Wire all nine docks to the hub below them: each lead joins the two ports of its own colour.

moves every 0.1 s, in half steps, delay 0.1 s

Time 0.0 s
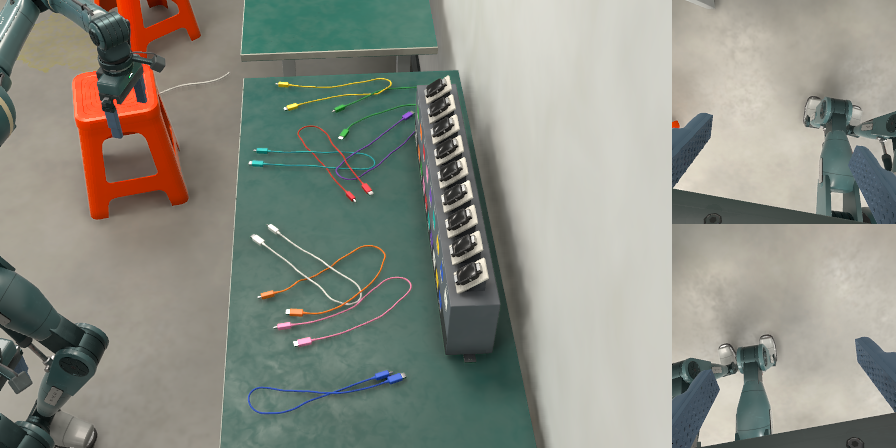C546 R358815450500600500471500404110e291777419 L383808623500600500471500404110e332760678

hold
R500496500 L500496500
R500484500e500484500 L500484500e500484500
R500468500e500466500 L500468500e500468500
R500454500e500456500 L500454500e500454500
R500446500e501454501 L500446500e499448499
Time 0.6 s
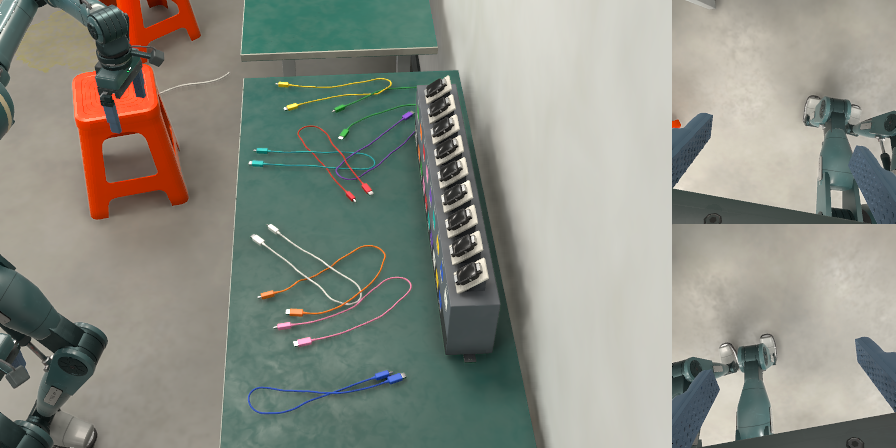C546 R358809450501600500471500404110e291771420 L383801623500600500471500404110e332755678

R500450500e501454501 L500450500e499452499
R500456500e500458500 L500458500e500458500
R500458500e500458500 L500458500e501460501
R500458500e500456500 L500456500e500456500
R500458500e500458500 L500458500e500458500
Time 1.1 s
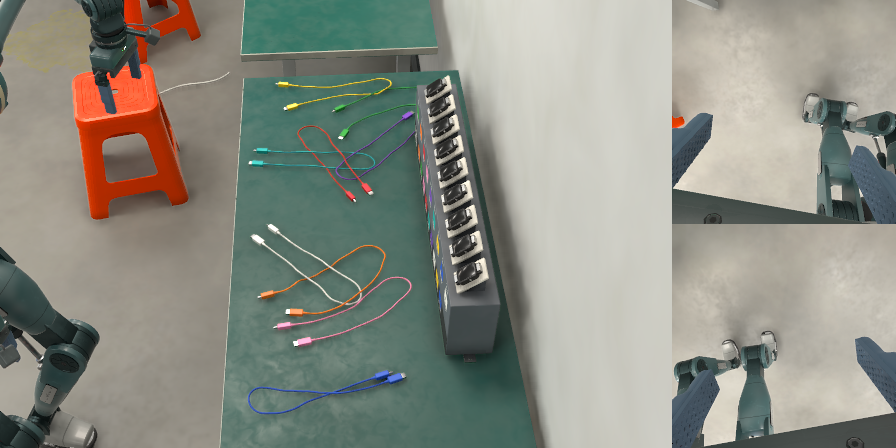C546 R359797450500600500471500404110e291760420 L383789623500600500471500404110e332743678

R500458500e500458500 L500458500e500458500
R500460500e500458500 L500460500e501460501
R500470500e497458500 L500470500e501464501
R500484500 L500486500
hold
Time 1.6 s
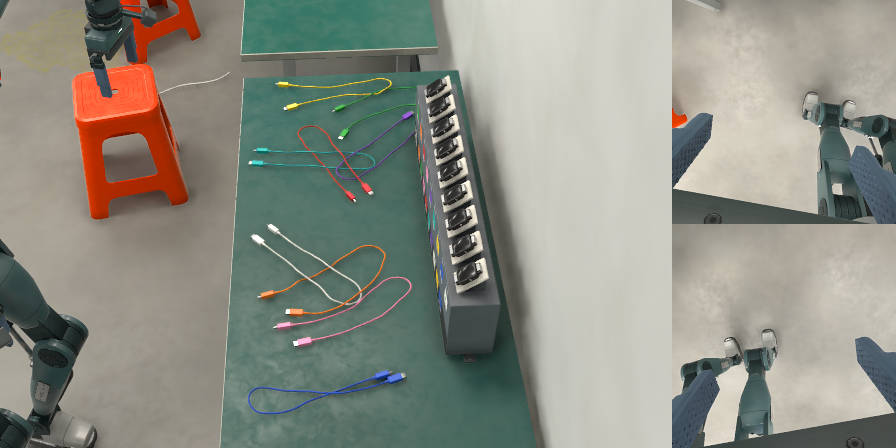C546 R358788450501600500471500404110e291750420 L383781623500600500471500404110e332733678

hold
hold
R500500500 L500498500
hold
B503502502
B510505505
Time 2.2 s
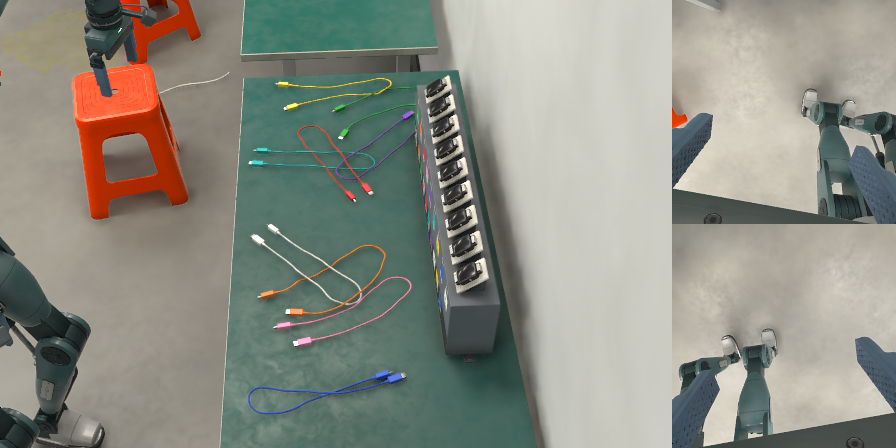C546 R359788450501600500471500404110e292750420 L383780623500600500472500404110e332734678

B520509509
B529513512
B537518516
B543522520
B550525523
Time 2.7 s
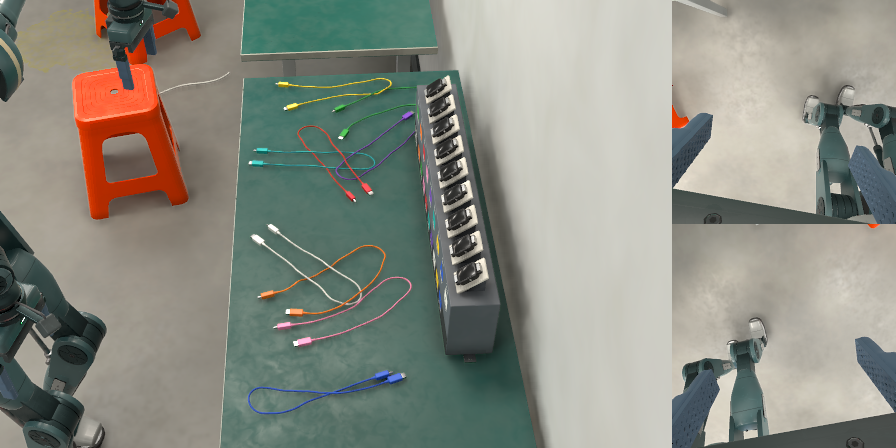C546 R381788457501600500476500403110e315750423 L396780631500600501476501403110e343734684

B555527526
B559529527
B562531529
B564532529
B564532530
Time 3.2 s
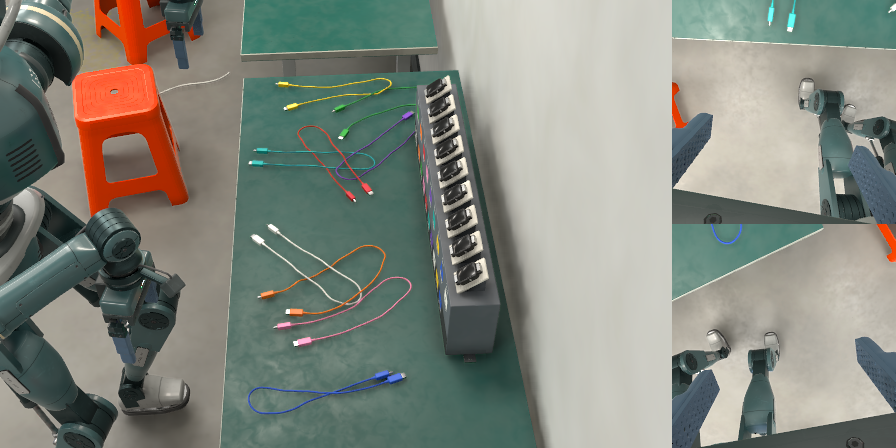C546 R424788475500600500486500401110e363750434 L422781649500600500486500401110e364734696

B563532529
B561531528
B558529526
B553526525
B547523522
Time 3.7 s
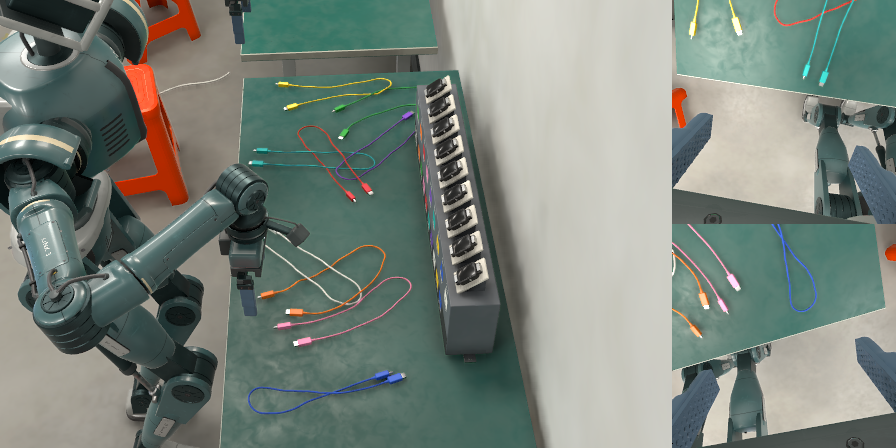C546 R466788496500600500496500400110e408750450 L447781670500600500496500400110e384734710

B541520519
B534516515
B526512512
B517508508
hold
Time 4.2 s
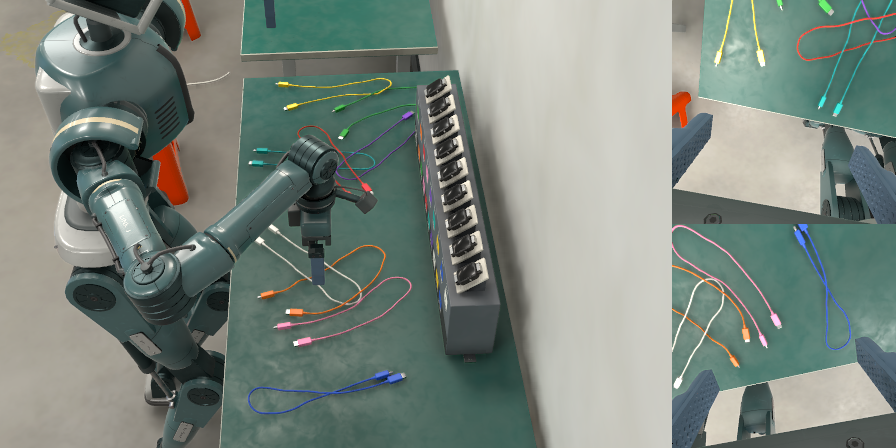C546 R487789509500600500501500400110e432750460 L459781682500600500501500400110e393734719

hold
hold
hold
hold
hold
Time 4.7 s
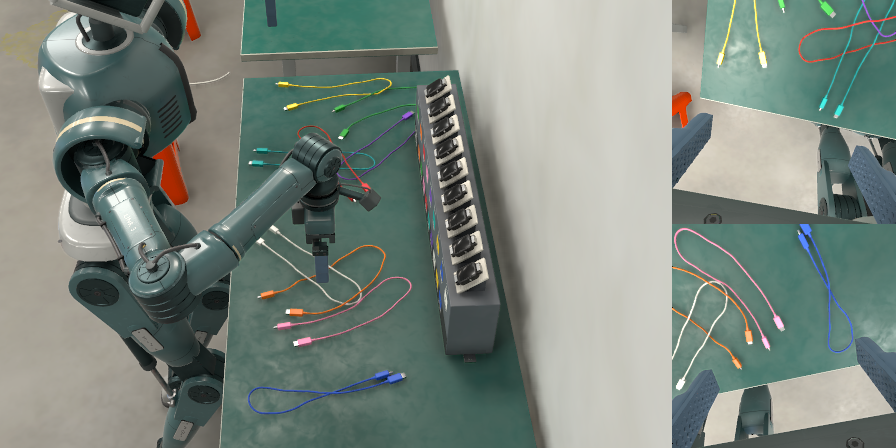C546 R487788509500600500501500400110e432750460 L458781681500600500501500400110e393733719

hold
R500516500503506503460 L485484505507498501460
R501536501509512505460 L474474511511498502460
R497560500513520509460 L477490514510502498460e471490496
R494576500519528512460 L491522513502508491460e463498496
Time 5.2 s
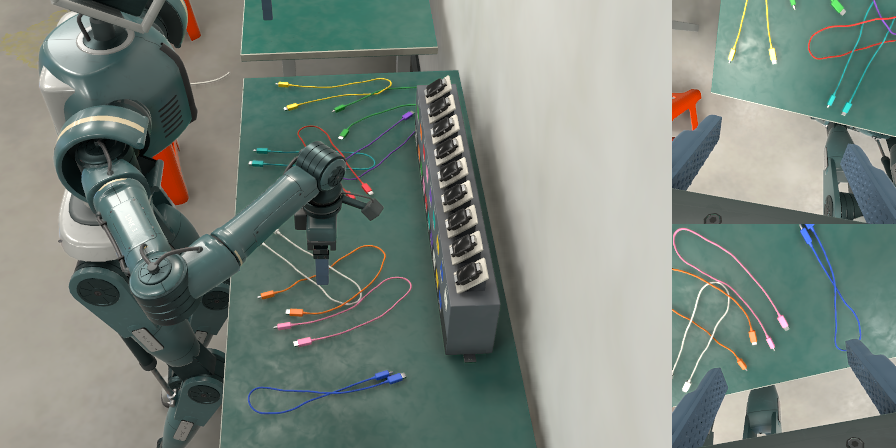C546 R487795509497600506493505400087e431752459 L455778683500600506502506400088e390732718

R492582503521532513460 L521556503492516485460e475518504
R489580506519532515460 L549578490482522481460
R486574509519532515460 L565588478476524481460
R482568514521532513464 L569588471476524481463
R480560514519532512500 L567586461476524481500
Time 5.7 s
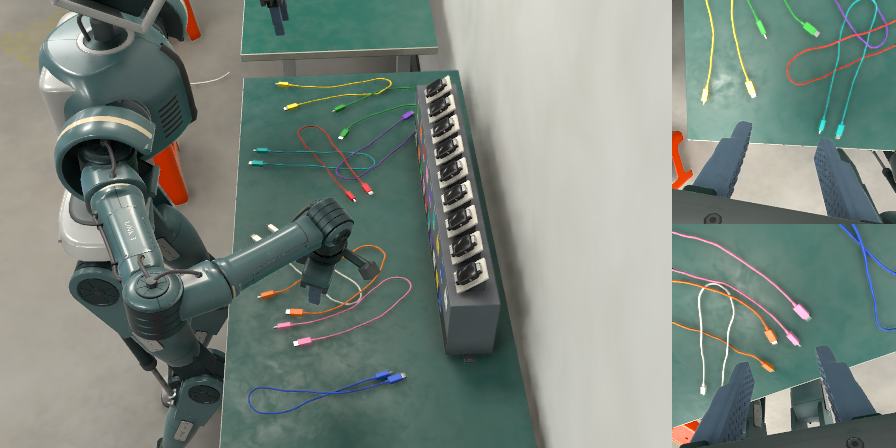C546 R484816511489596526463520409042e426758457 L466797680515598489484492402043e391741720

R480556517519532512500 L565584454479526481500
R480548520519532512500 L565582445481528483500
R480542522521532513500 L563580438485528484500
R481536524521532513500 L561576431488528484500
R484532524518532513500 L557572427489528485500
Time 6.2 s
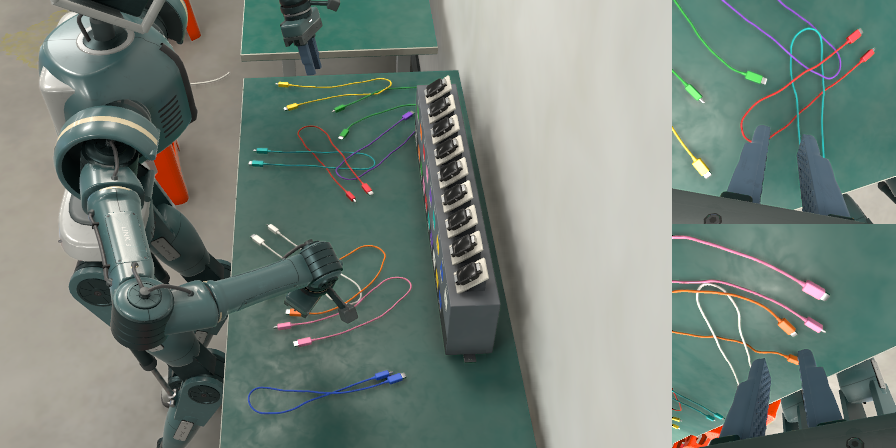C546 R479828516489588546436529428024e421761455 L483817666524592469458481411024e405766720

R486526525518532513500 L552568421492530485500
R487520526519532512500 L551564416496530486500
R489516525519532512500 L546560412498532487500
R493512523519532512500 L546556410501532487500
R496510523518534513500 L543554407504534487500
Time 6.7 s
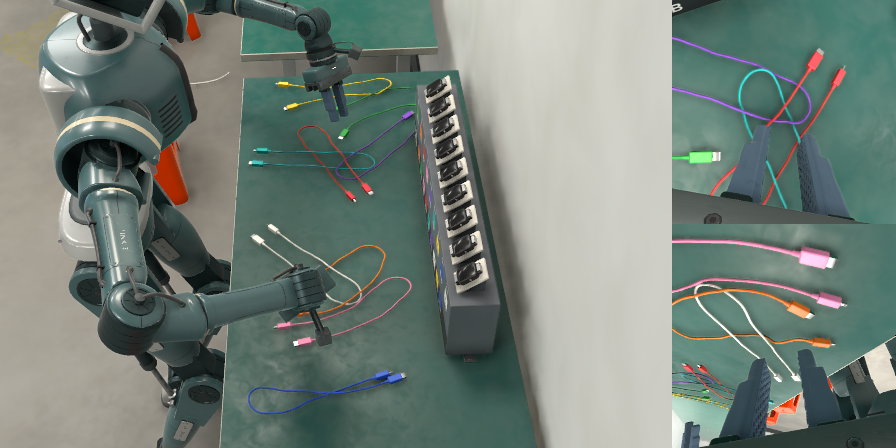C546 R476834523495578562416530455024e417763455 L496834644524588458433484428024e421791709

R498506523518534513500 L540550407506534484500
R500502524518534513500 L539548409509536484500
R503500521518532513500 L538546416511534485500
R507498519518532513500 L532542437509526490500
R508496518518534513500 L522534463507516493500
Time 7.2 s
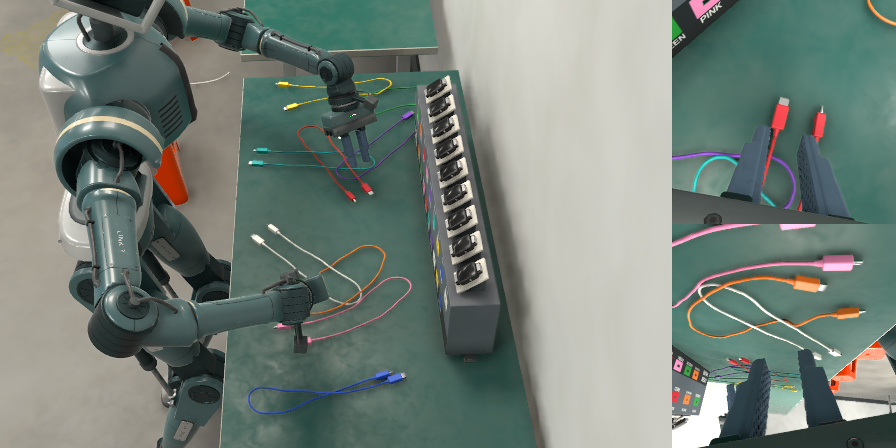C546 R476834528506567574404523487024e415763454 L506846622522588458413498450024e436802692

R509494516516534512500 L512520484
R511494515515534513500
R515492513516532515500 L500500500500500500500
R518490510518532513500
R519490509518534513500
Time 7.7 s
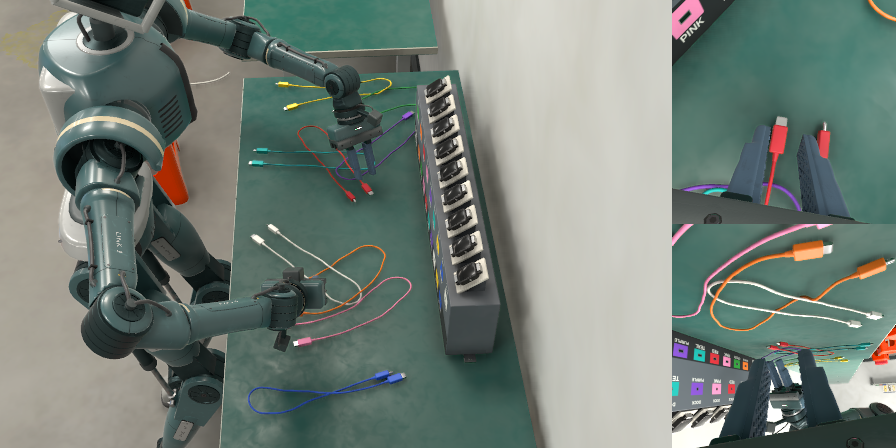C546 R480833532522557579402511519024e413763454 L507849620522588458412500453024e437803690

R519490506516534515500
R519490503516532515500
R520490502515532513500
R521490500514534515500
R523490499515534516500
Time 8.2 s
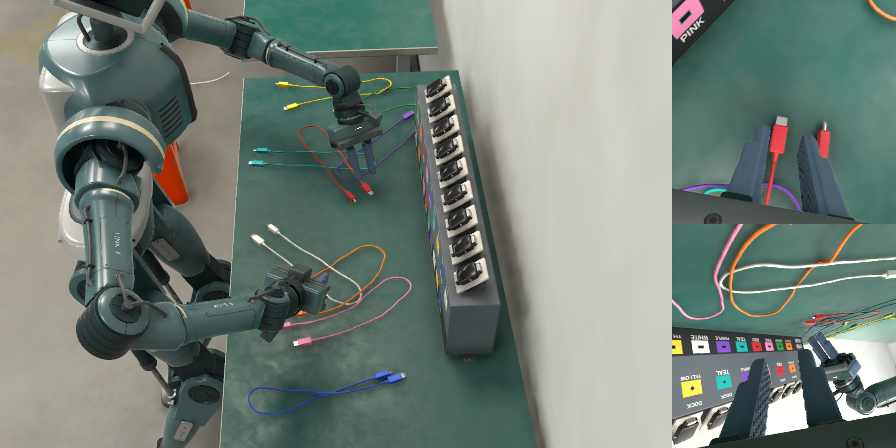C546 R485830533539550577412493548024e411763453 L507849620522588458412500453024e437803690

R522492496516532515500
R522494493516532515500
R521492492515532516500
R522492490515534516500
R522494490515534516500
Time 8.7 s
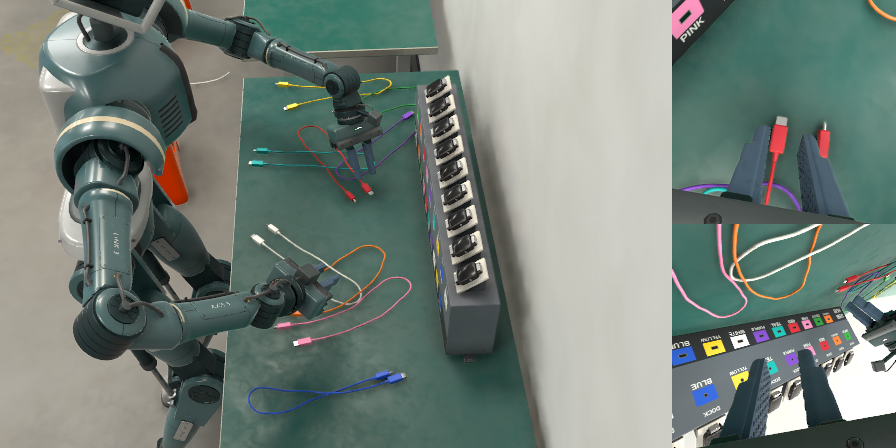C546 R491828531554546570433473569024e410763453 L507849620522588458412500453024e437803690

R519496488514532518500
R520496486514532518500
R522496485514532515500
R518498486515532516500
R516498485515532516500e487514499
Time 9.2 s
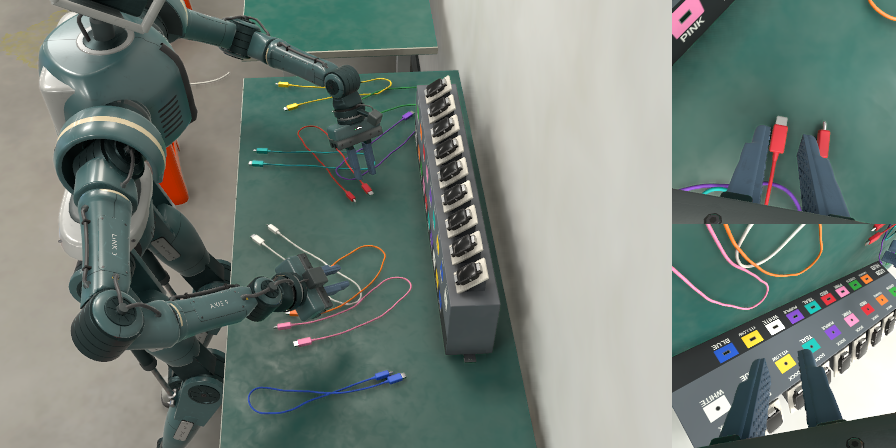C546 R496827528566547559460455580024e409765453 L507849620522588458412500453024e437803690

R518498483514532518500e490518502
R515502481514532518500e493514502
R515502481514532518500
R512502481514532518500
R510502480514532518500
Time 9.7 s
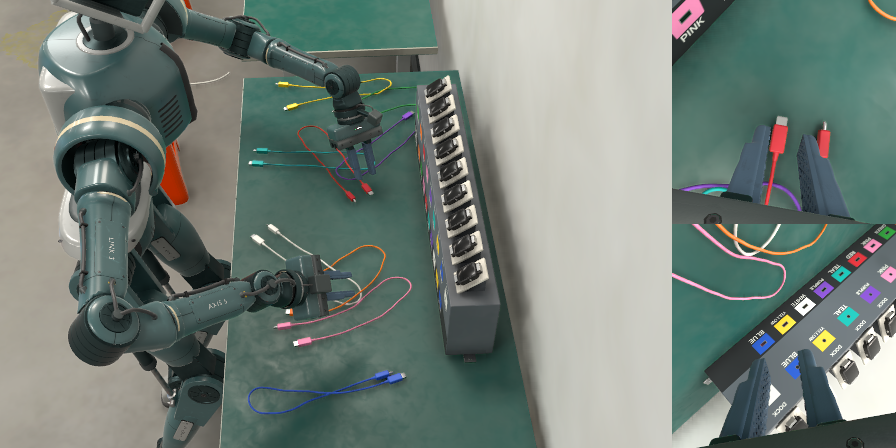C546 R500827523573552545493440580024e407767453 L507849620522588458412500453024e437803690

R509504478514532518500
R506506481512532519500
R503506481512532519500
R502504480512532519500
R500506479512532519500
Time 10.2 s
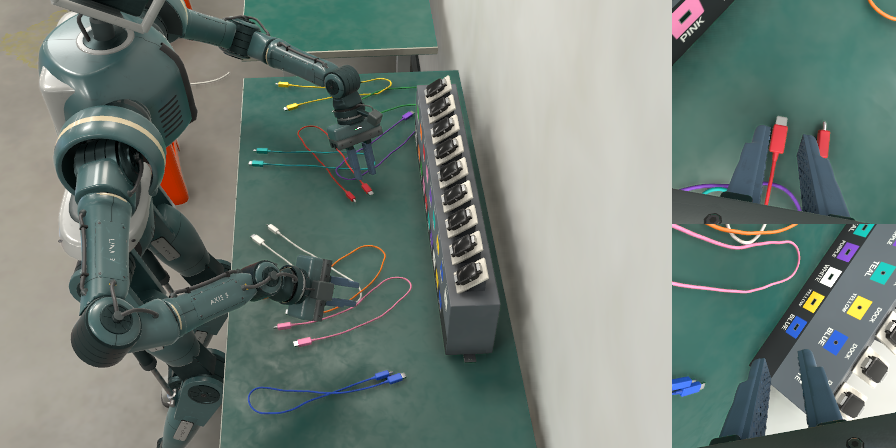C546 R501829517574560530526433569024e408769454 L507849620522588458412500453024e437803690

R499506480512532519500
R498506482512532519500
R495504482511532521500
R493504483511530521500
R491504484511530521500
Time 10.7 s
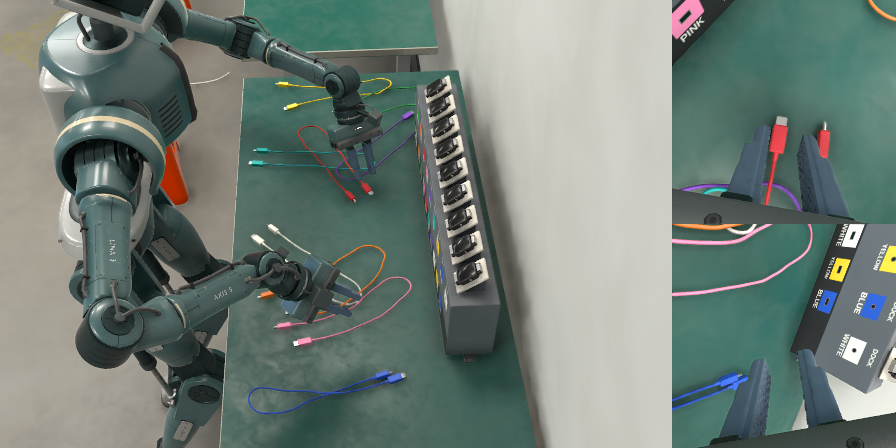C546 R500830513569570517556434550024e409770454 L507849620522588458412500453024e437803690

R489504485511532521500
R488502484511532521500
R486502485510532522500
R485498487510530522500
R485496487510530522500
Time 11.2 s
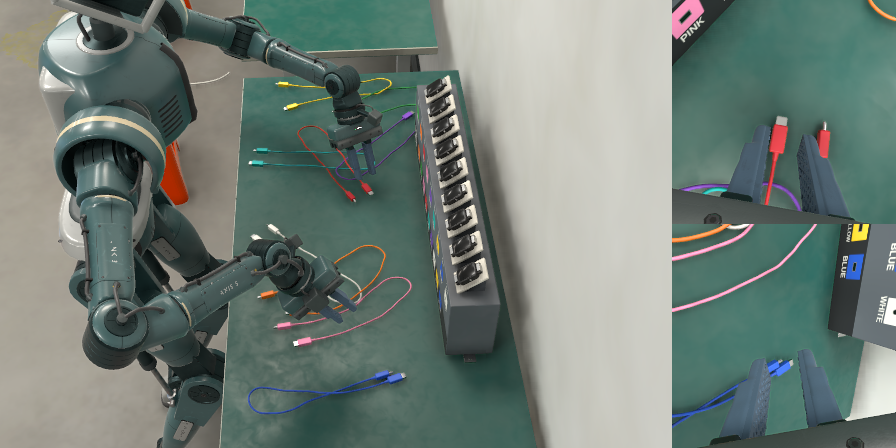C546 R497830509557582506579443524024e411772455 L507849620522588458412500453024e437803690

R484494485510530522500
R484494488510532522500
R482490490510532522500
R484486488510532522500
R482484487508530524500
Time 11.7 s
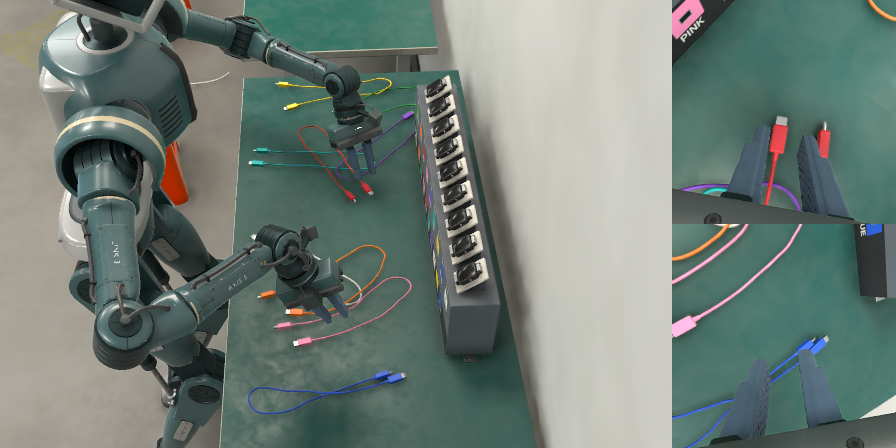C546 R492828506540591501591460495024e413773455 L507849620522588458412500453024e437803690

R482482487508530524500
R484478485510530522500
R486474485510530522500
R489472482510530522500
R490472481511532523500
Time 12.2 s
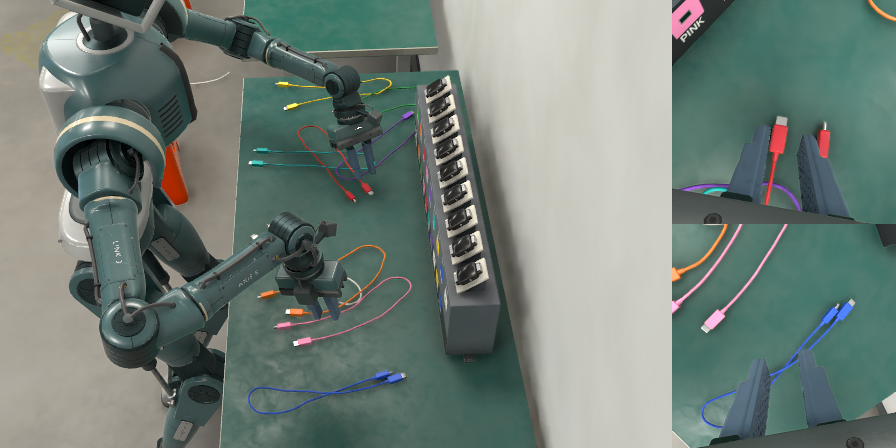C546 R488822502521598501592481467024e416773456 L507849620522588458412500453024e437803690

R494472476513532522500
R500476476511530521500
R507490480508524515500
R513504485505516510500
R509506492
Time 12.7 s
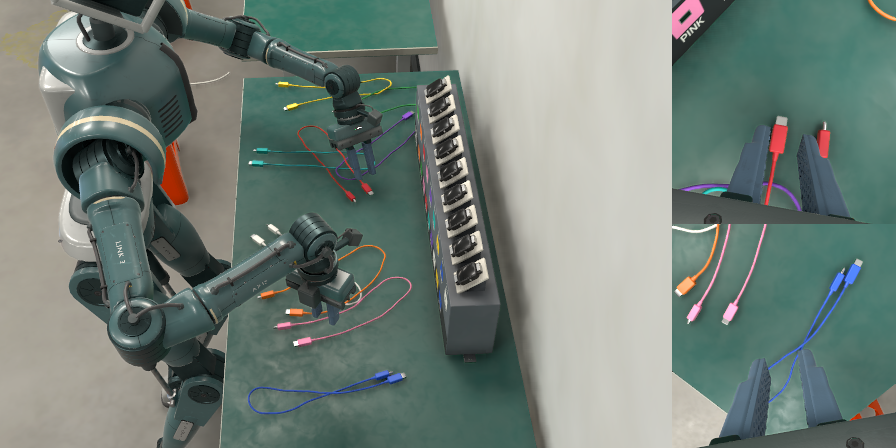C546 R489818497506600507583499445024e420774457 L507849620522588458412500453024e437803690

R504502498500502503500
hold
hold
L501512501
L501524501500498500500
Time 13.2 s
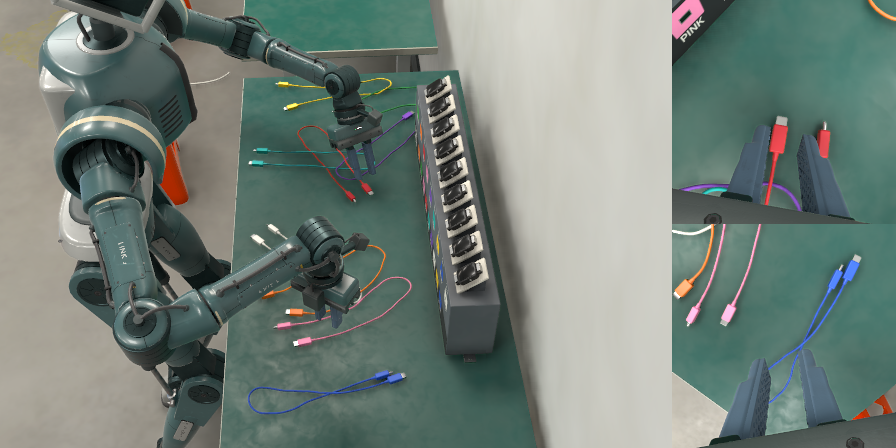C546 R489818496505600507583500444024e421775458 L508850620522588458412500453024e437803690

L501532501
L501534501
L501530501
L499524501
L500512500
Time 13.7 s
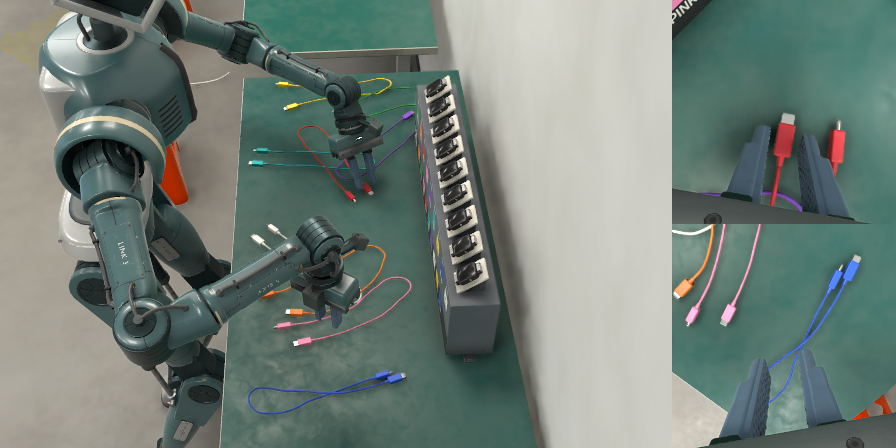C546 R489818496505600507583500444024e421775458 L508857620522588459412500452024e436805688

hold
hold
L500500500500500500476
hold
hold
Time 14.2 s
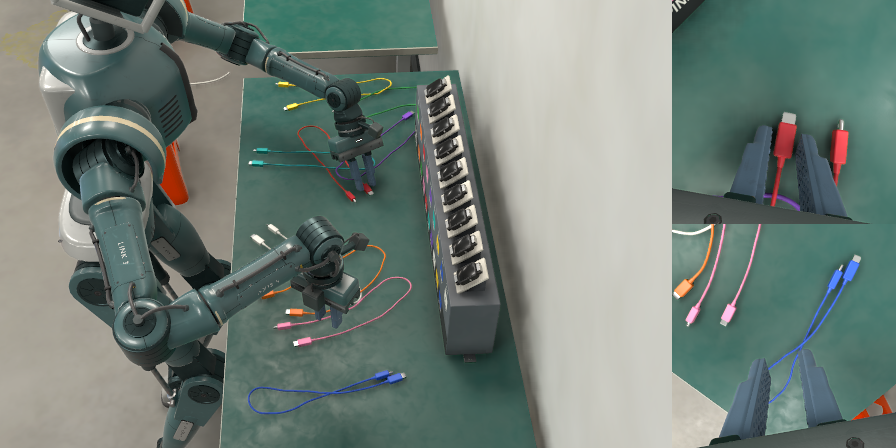C546 R489818496505600507583500444024e421775458 L508858620523588459412500452014e436805688

hold
hold
hold
L500482500
L500462500
L499432499500496500500e512476516
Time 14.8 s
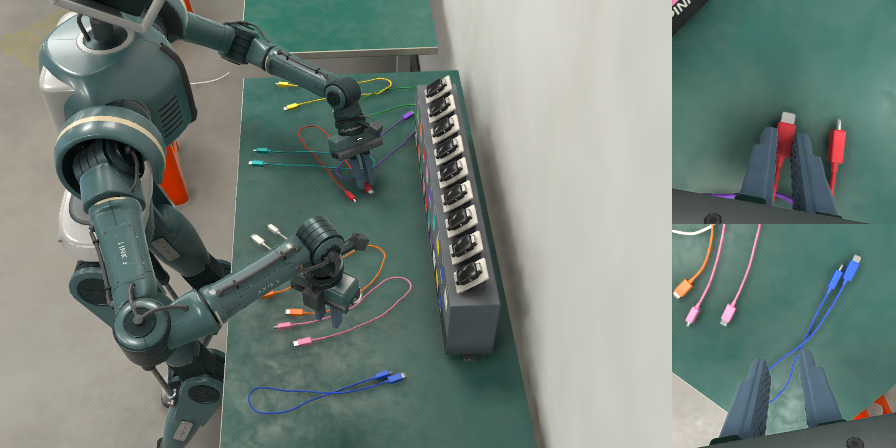C546 R489818496505600507583500444024e421775458 L508854620523588459412500452013e436804689

L494416495499490501500
R500500500 L485412484500478500500
L478420477500468500500
L479434473500462500500
L484446473500460500500
